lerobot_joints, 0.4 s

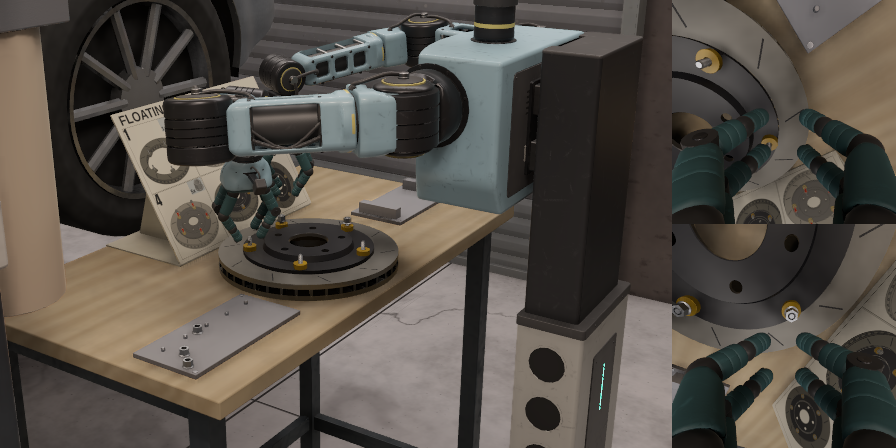R joints 91 22 -98 87 -94 86 -145, 501 -72 965, 5 -10 -99, 86 51 -1, 21, tips 19 -19 131, 19 18 131, -19 18 131, -19 -18 131. L joints 89 46 -98 114 82 -77 -57, 441 130 952, 9 -7 -99, 59 81 -1, 25, tips 19 21 131, 19 -21 131, -19 -20 131, -19 20 131. Torso joints 734. Base. Camera -565 1375 1546, 52 -78 -35, -84 -55 0
{"right_j1.pos": 91.0, "right_j2.pos": 22.2, "right_j3.pos": -97.7, "right_j4.pos": 87.4, "right_j5.pos": -93.7, "right_j6.pos": 86.5, "right_j7.pos": -145.0, "right_grip.pos": 19, "right_thumb_x.pos": 18.8, "right_thumb_y.pos": -18.8, "right_thumb_z.pos": 130.9, "right_index_x.pos": 18.6, "right_index_y.pos": 18.2, "right_index_z.pos": 131.1, "right_middle_x.pos": -18.6, "right_middle_y.pos": 18.4, "right_middle_z.pos": 131.3, "right_ring_x.pos": -18.6, "right_ring_y.pos": -18.4, "right_ring_z.pos": 131.3, "left_j1.pos": 88.7, "left_j2.pos": 46.0, "left_j3.pos": -97.6, "left_j4.pos": 114.0, "left_j5.pos": 82.2, "left_j6.pos": -76.9, "left_j7.pos": -56.9, "left_grip.pos": 22, "left_thumb_x.pos": 18.6, "left_thumb_y.pos": 20.5, "left_thumb_z.pos": 131.2, "left_index_x.pos": 18.6, "left_index_y.pos": -20.6, "left_index_z.pos": 131.1, "left_middle_x.pos": -18.6, "left_middle_y.pos": -20.3, "left_middle_z.pos": 131.1, "left_ring_x.pos": -18.6, "left_ring_y.pos": 20.4, "left_ring_z.pos": 130.7, "t1.pos": 734.2, "forward.pos": 0.0, "left.pos": 0.0, "turn_left.pos": 0.0}

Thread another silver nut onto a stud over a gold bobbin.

{"right_j1.pos": 86.9, "right_j2.pos": 19.7, "right_j3.pos": -100.2, "right_j4.pos": 84.2, "right_j5.pos": -97.5, "right_j6.pos": 81.1, "right_j7.pos": -149.0, "right_grip.pos": 19, "right_thumb_x.pos": 18.8, "right_thumb_y.pos": -18.1, "right_thumb_z.pos": 131.3, "right_index_x.pos": 18.6, "right_index_y.pos": 18.1, "right_index_z.pos": 131.4, "right_middle_x.pos": -18.6, "right_middle_y.pos": 18.7, "right_middle_z.pos": 131.4, "right_ring_x.pos": -18.6, "right_ring_y.pos": -18.6, "right_ring_z.pos": 131.4, "left_j1.pos": 87.2, "left_j2.pos": 71.8, "left_j3.pos": -97.0, "left_j4.pos": 127.5, "left_j5.pos": 77.6, "left_j6.pos": -81.0, "left_j7.pos": -14.3, "left_grip.pos": 22, "left_thumb_x.pos": 18.6, "left_thumb_y.pos": 20.5, "left_thumb_z.pos": 131.2, "left_index_x.pos": 18.6, "left_index_y.pos": -20.5, "left_index_z.pos": 131.2, "left_middle_x.pos": -18.6, "left_middle_y.pos": -20.1, "left_middle_z.pos": 131.0, "left_ring_x.pos": -18.6, "left_ring_y.pos": 20.5, "left_ring_z.pos": 130.6, "t1.pos": 734.3, "forward.pos": -0.1, "left.pos": 0.0, "turn_left.pos": 0.0}
